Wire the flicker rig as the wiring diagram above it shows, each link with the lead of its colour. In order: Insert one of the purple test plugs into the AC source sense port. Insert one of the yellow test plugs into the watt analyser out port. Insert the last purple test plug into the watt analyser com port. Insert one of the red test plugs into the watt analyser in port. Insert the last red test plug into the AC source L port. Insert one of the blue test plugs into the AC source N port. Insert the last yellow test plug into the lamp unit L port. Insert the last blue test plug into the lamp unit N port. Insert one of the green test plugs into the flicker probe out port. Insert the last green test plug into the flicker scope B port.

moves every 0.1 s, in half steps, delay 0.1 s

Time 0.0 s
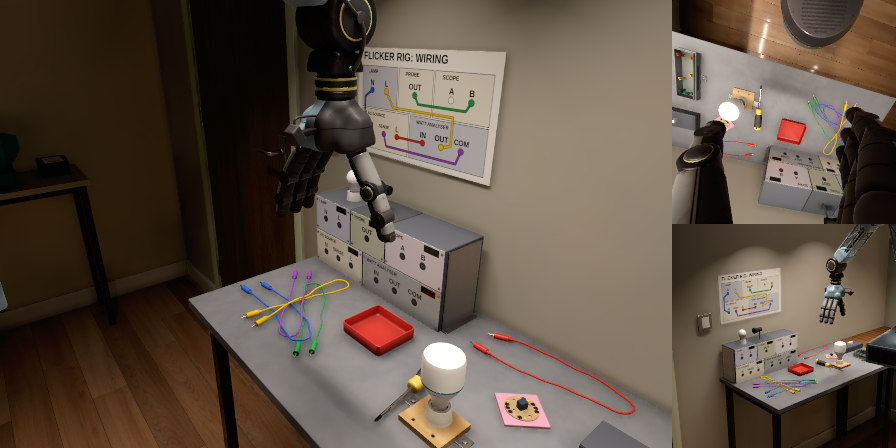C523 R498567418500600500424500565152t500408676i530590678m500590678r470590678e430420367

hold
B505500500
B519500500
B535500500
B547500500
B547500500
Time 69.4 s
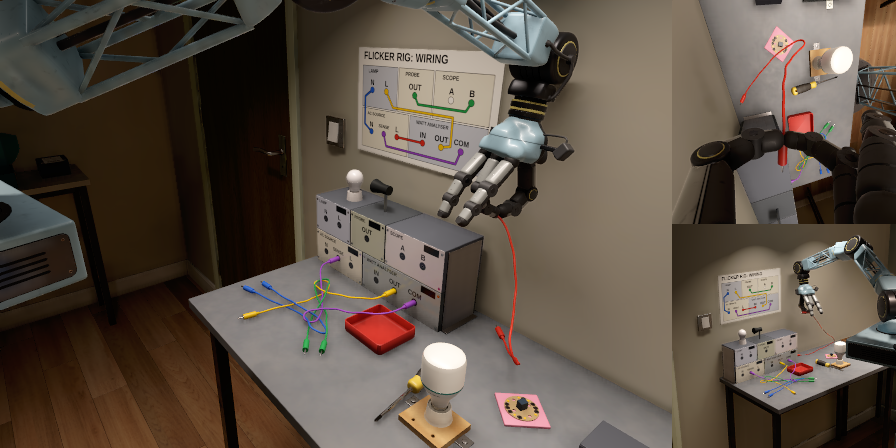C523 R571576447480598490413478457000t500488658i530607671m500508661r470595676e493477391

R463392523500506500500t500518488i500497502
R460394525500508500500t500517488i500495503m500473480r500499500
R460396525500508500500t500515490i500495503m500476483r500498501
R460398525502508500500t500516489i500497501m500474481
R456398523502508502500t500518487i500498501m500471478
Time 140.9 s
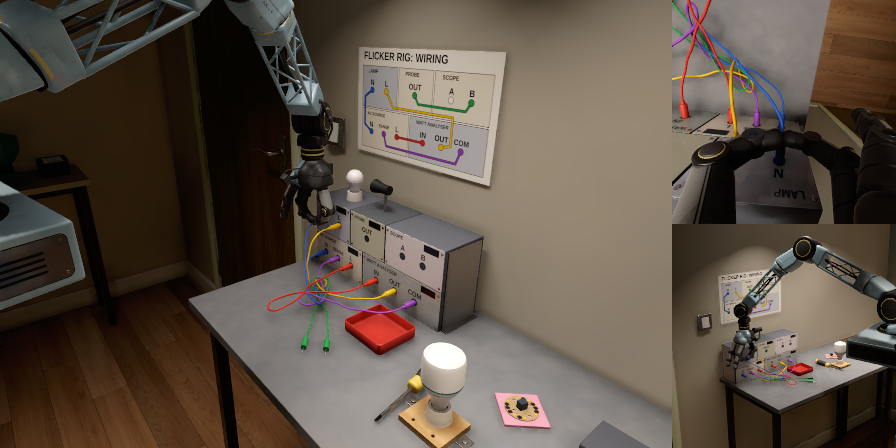C523 R484620541499600499434500575000t500488660i530595676m500507662r470594676e454475462

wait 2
R517506513
R517502513
R517500513
R517496515
hold
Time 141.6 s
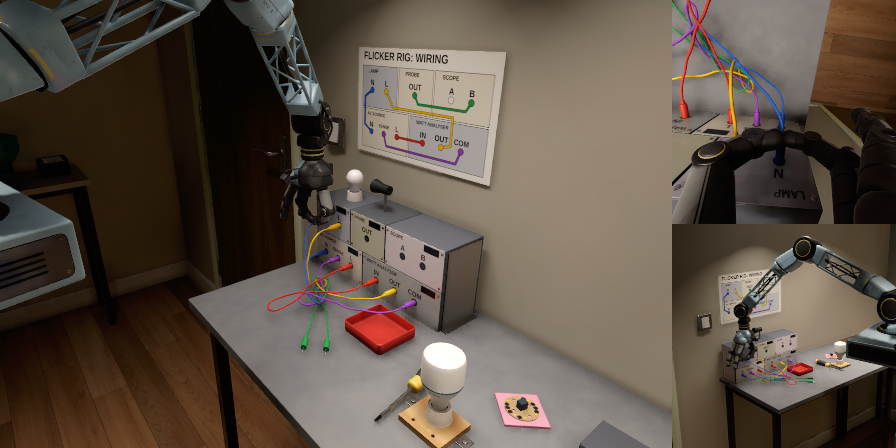C523 R484620541499600499434500576000t500488660i530595676m500507662r470594676e454475462

hold
R521496511504500498500
R523494508
R523492510
R519492515
R517490517
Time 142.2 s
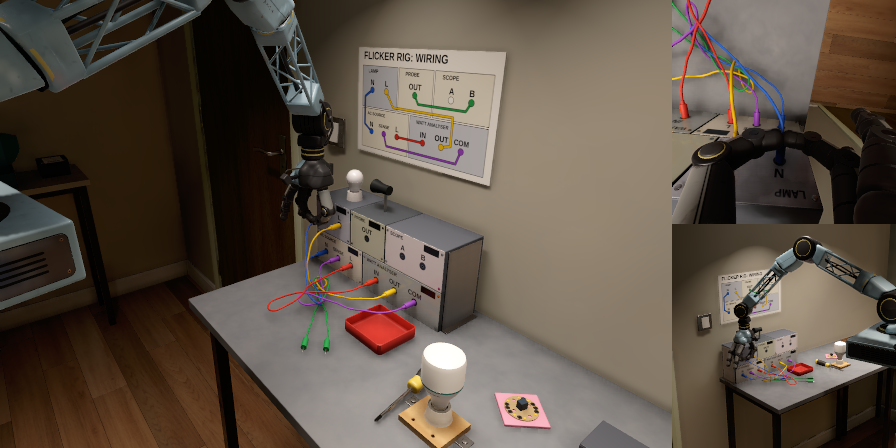C523 R484620541499600499434500576000t500488660i530595676m500507662r470594676e455474462

R515490519
R517490517
R519488515
R521488513
hold
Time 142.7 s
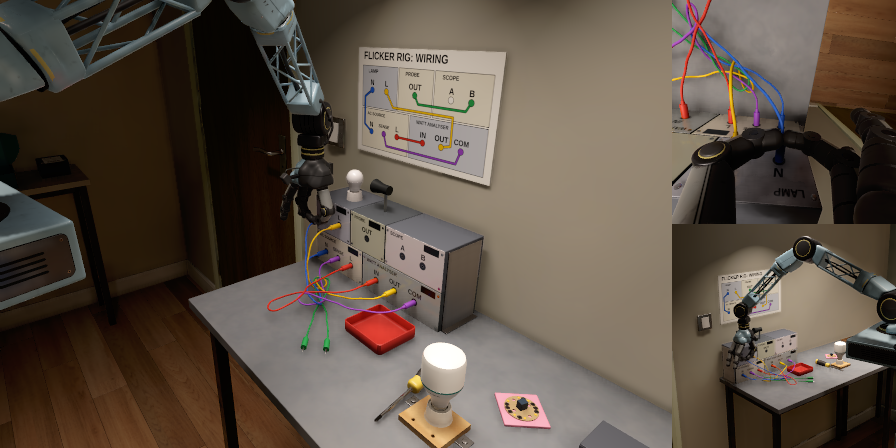C523 R484620541498600498435500576000t500488660i530595676m500507662r470594676e454475462

hold
R515496513
R511502509
R507502508
R504502504
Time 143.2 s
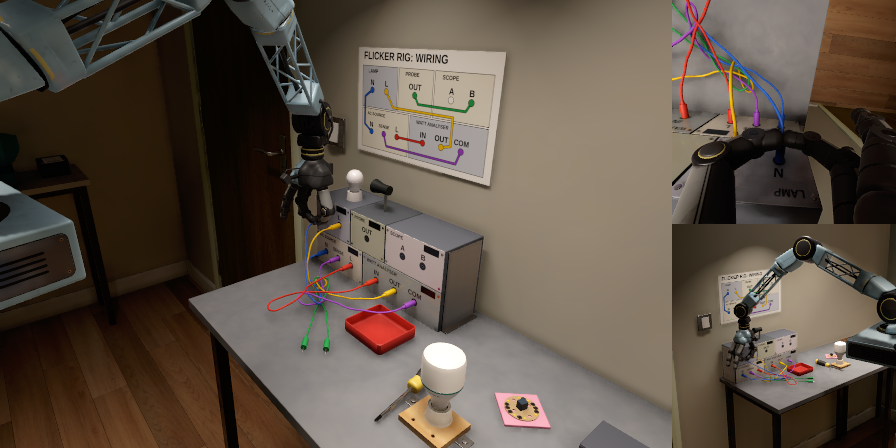C523 R484620541499600499435500576000t500488660i530595676m500507662r470594676e454474462

R500500502
R500500500
hold
R500500500
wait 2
Rt500520486i500502499m500471477r500503499
R500500502t500510491i500514493m500485487r500514493
Rt500498496i500521488m500503495r500521488
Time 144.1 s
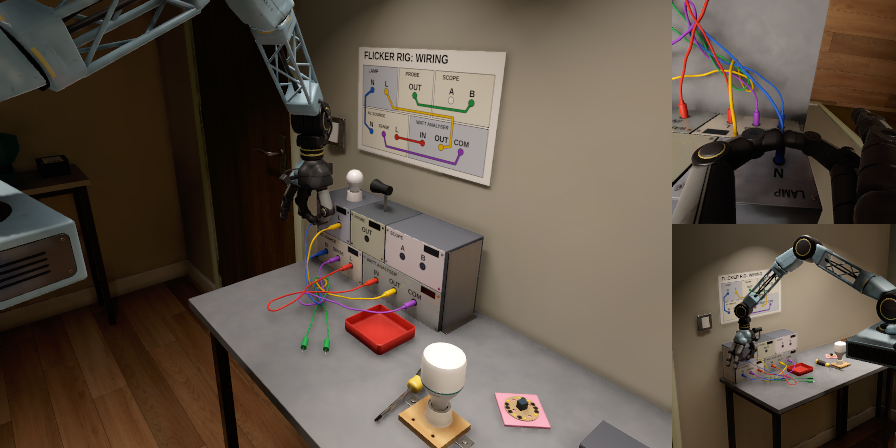C523 R484620541499600500435500576000t500488660i530596676m500507662r470595676e454473461

Rt500493498i500516490m500510498r500516490
R500490500t500492499i500515489m500511499r500516489
R496480496t500498500i500512491m500504501r500512490
R485466489t500499500m500502501
R475458480500502500500t500497500m500503500r500503497
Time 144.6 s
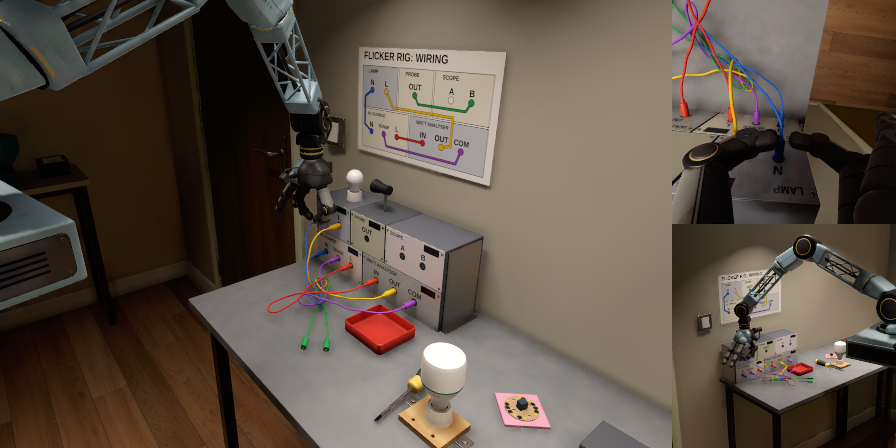C523 R484618541500600500434500576011t500481658i530621660m500516660r470622660e453472461

R469460464500514500500r500503497
R470472450502526500500i500502498r500503497
R480484445502536502500r500503497
R488492449502540502500r500503497
R493496452500542502500r500503497
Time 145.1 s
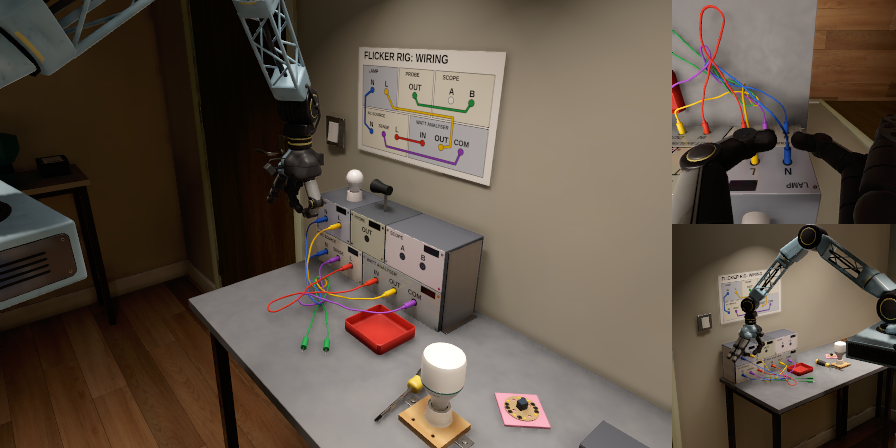C523 R477611532500600502447499585017t500479658i530623659m500519660r470619662e448459456

R491498455502542502500r500506494
R491496455502542502500
R493496452502542502500
R495498452502542502500
R495498452502542500500
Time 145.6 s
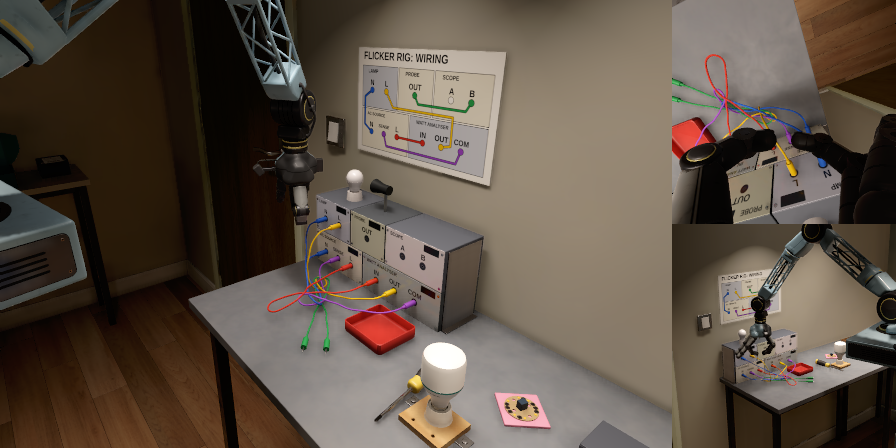C523 R475610520500600504481496598017t500479658i530623659m500519660r470619662e444451452

R495500452502542500500
R497500454502542500500
R499504454502542500500
R503504454500542500500
R503504454500540500500
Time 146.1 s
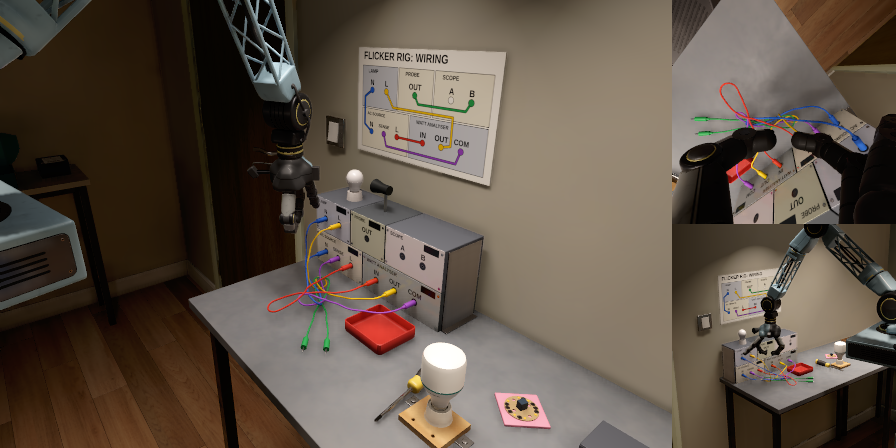C523 R474610509502600506518494598017t500479658i530623659m500519660r470619662e440446450

R503506454502540498500
R505508454502542498500
R505508454502542498500
R507508453502542498500
R507508453502542498500
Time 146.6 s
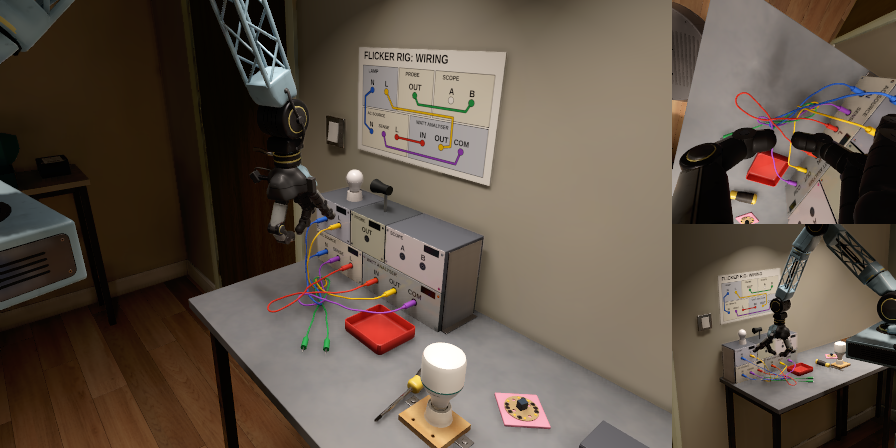C523 R475612497505600506552492585017t500479658i530623659m500519660r470619662e436443449

R505508454502542498500
R505508454500542498500
R505508454500540498500
R507508455502540498500
R507508453502542498500
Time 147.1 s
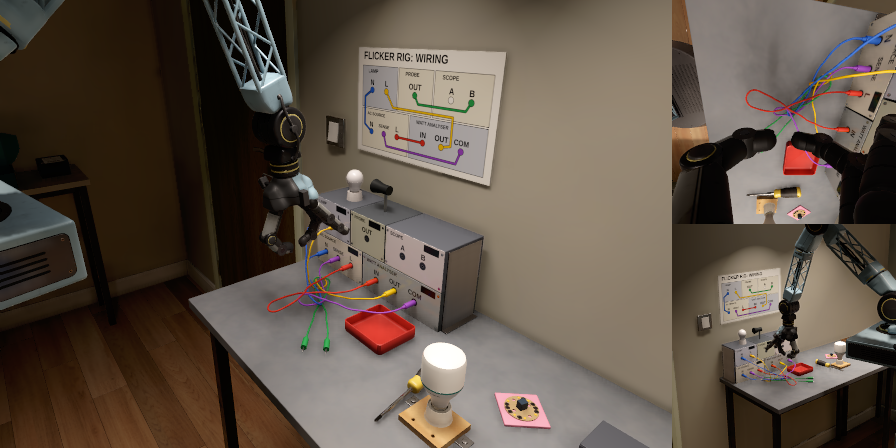C523 R477614486509599505579490561017t500479658i530623659m500519660r470619662e433441450

R505510456502542498500
R503512458502542498500
R503514460502540498500
R505518462500542498500
R503522464500542498500
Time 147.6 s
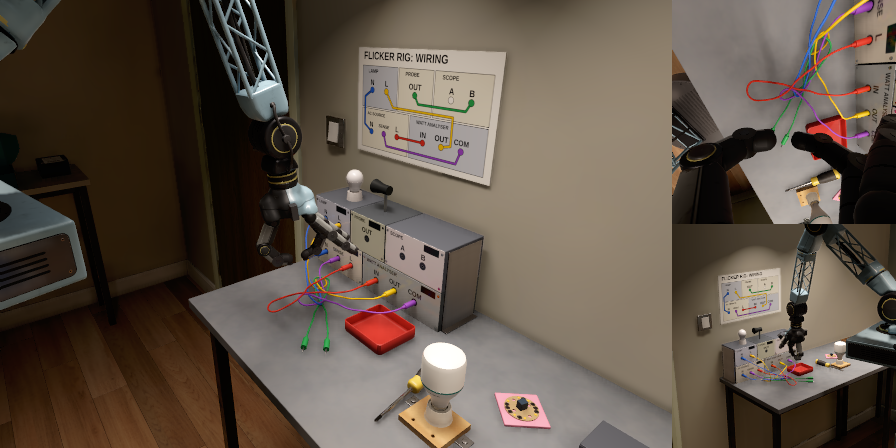C523 R478617475512599504595488529017t500479658i530623659m500519660r470619662e433441450

R502528470500540496500
R502530470500540496500
R502534474500540496500
R500536474500540498500
R500538478500540498500
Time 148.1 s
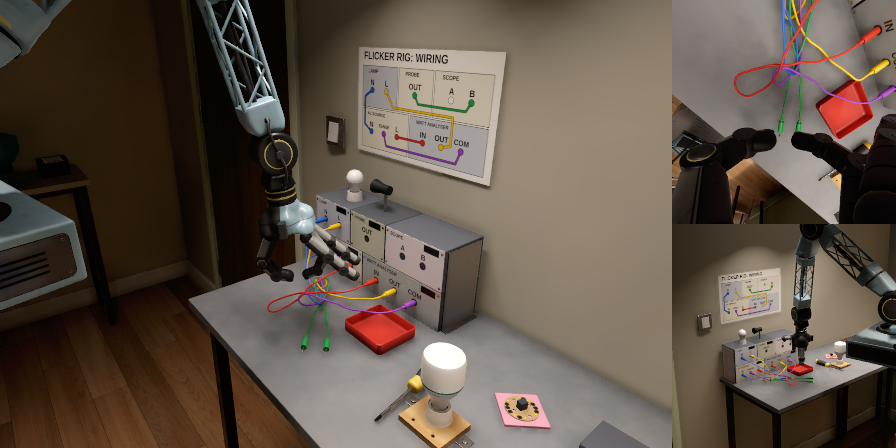C523 R479624467514599499599485493017t500479658i530623659m500519660r470619662e432446456

R500538478500540498500
R500536478498538496500
R500536478498536496500
R501530482500532498500
R501526484500528498500
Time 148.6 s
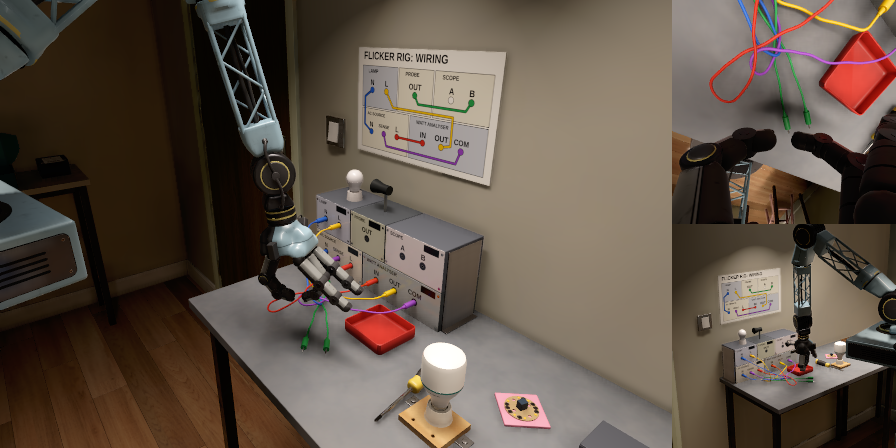C523 R479633461515599493591483461017t500479658i530623659m500519660r470619662e433455464

R501516488500518498500
R498512494500510498500
R500504498500504500500
R500502498500502500500
hold
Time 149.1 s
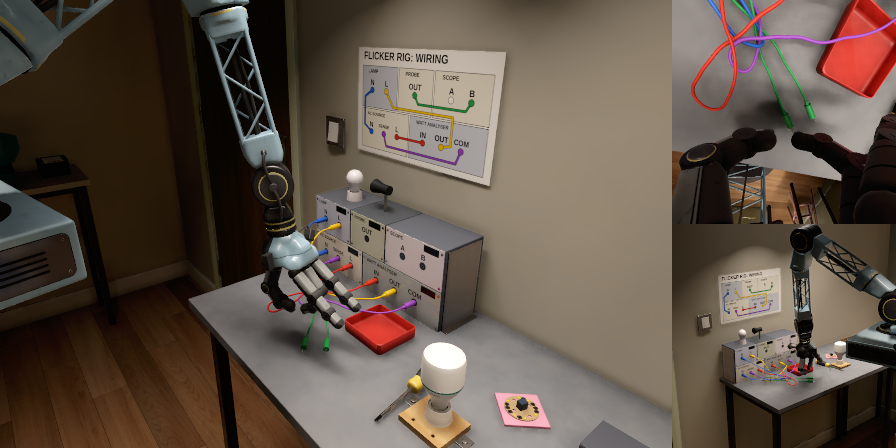C523 R479637459515598491583483448017t500479658i530623659m500519660r470619662e434459466

R498500502
hold
R502504500
R504512500
R510528499
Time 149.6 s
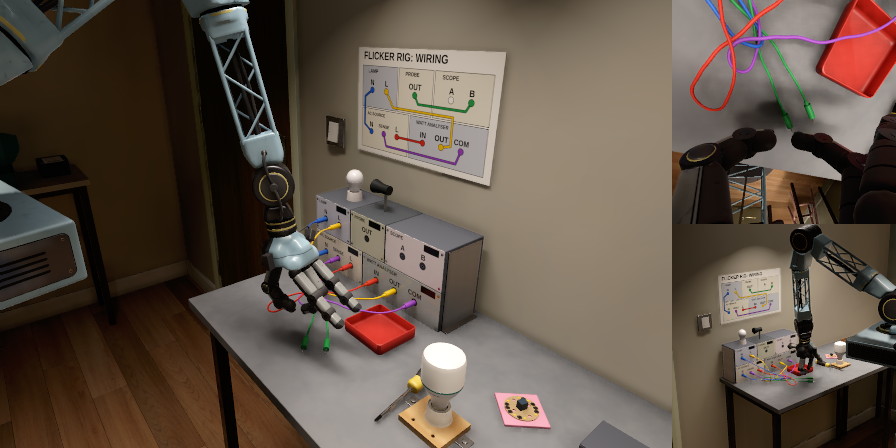C523 R479638459515598491583482448017t500479658i530623659m500519660r470619662e434459466

R518546499500502500500
R520558497
R516562499
R508552499
R504538500
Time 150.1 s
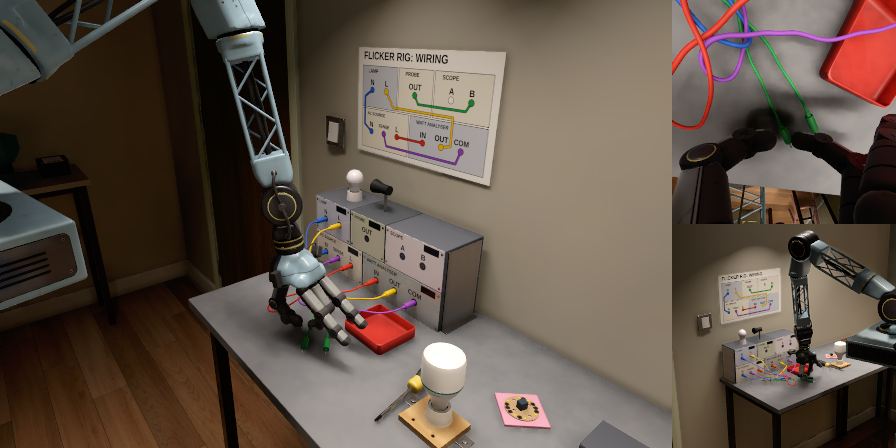C523 R482649459515598490583482447017t500479658i530623659m500519660r470619662e442469468

R500522500t500504500i500502498m500497500
R500512500t500505500m500495500
R500506500t500505500
R500504500t500504500m500495500
R500504500t500503500m500495500
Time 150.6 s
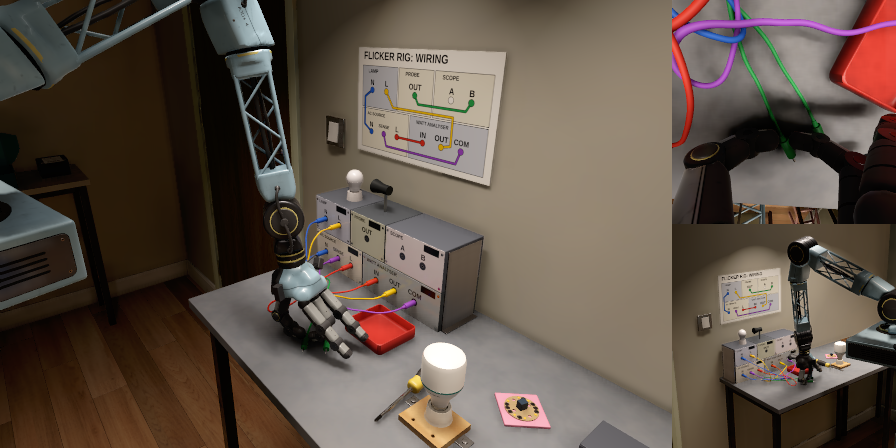C523 R483655459515598490583482447009t500483658i530622659m500515660r470619662e446474468

Rt500503500m500495500
Rt500499500m500499500
Rt500501499i500501499m500496497r500504496
R500500500t500502499i500499500m500495497r500503497
R500494500m500496498r500503498
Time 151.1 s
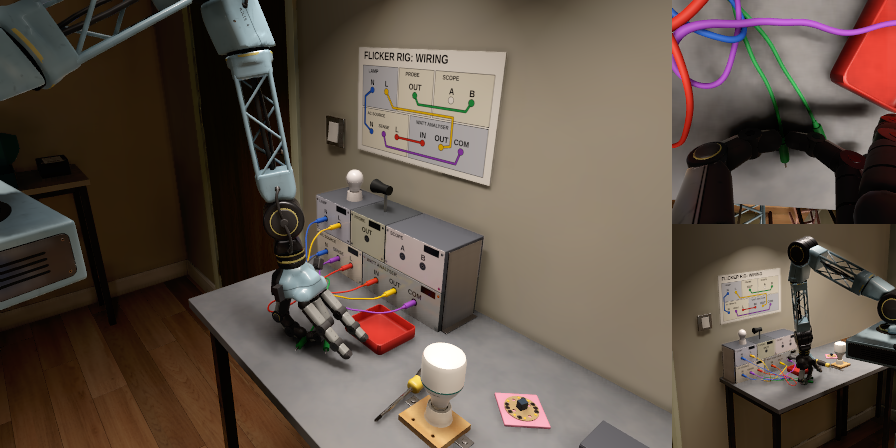C523 R483655459515598491583483447002t500485657i530622660m500511660r470619662e447474468

R500482500
R500470500t500503499i500502498m500496499r500502498
R500462500i500502499m500495498r500498501
R500458498t500504498i500501499m500494497r500495504
R500464498t500504498i500500499m500493496r500492506
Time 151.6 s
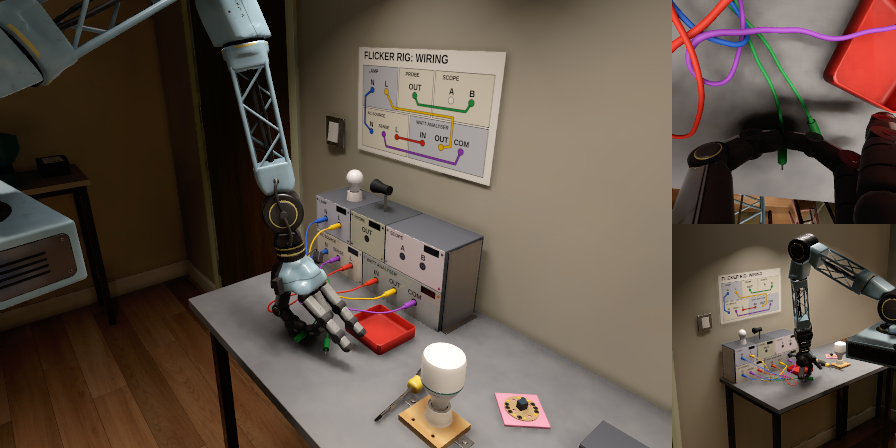C523 R483650459515598491583482447000t500486657i530616665m500508659r470619662e444470467

R500474500t500505498i500498501r500492506
R500488500i500493505m500492496
Rt500506497i500492505m500491495r500495503
Ri500492505r500496503
Rt500507497i500493504m500489494r500495503
